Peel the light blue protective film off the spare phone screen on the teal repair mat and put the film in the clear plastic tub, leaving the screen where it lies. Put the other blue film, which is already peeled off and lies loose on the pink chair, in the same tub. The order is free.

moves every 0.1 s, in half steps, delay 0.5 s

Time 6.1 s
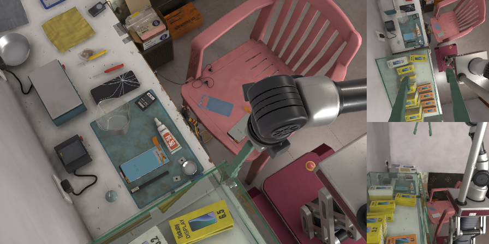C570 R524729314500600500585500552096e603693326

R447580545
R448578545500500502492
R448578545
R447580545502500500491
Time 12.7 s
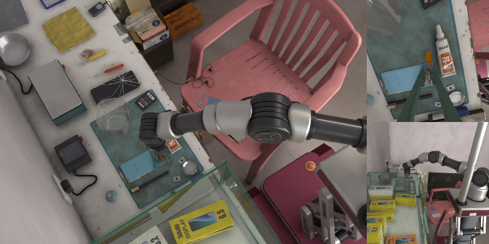C570 R464877360500600501588500548014e542770347

R505524493
R505526493
hold
R505524493
hold
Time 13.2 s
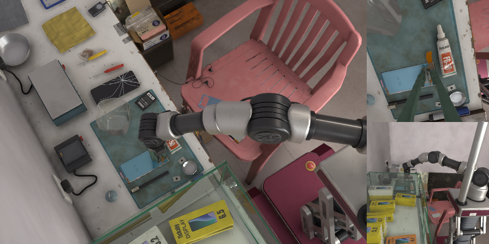C570 R464877359500600501588500548014e542771346

R505526493
hold
hold
R505524493
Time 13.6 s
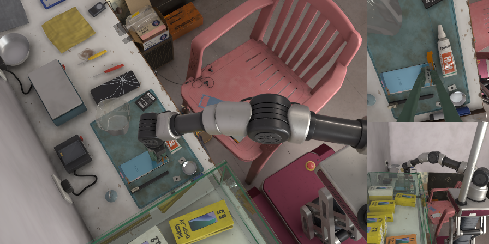C570 R463877359500600501588500548014e542771346

hold
R507526493
R508526491
R508526491
